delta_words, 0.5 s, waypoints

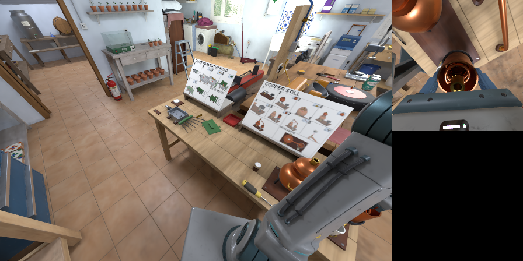R 602 532 147, -1 100 0, 96 0 28, 79. Base. Camera 690, 0 70 71, 100 0 0

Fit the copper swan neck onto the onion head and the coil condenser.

R up 6 cw 1 open 19 B500500499
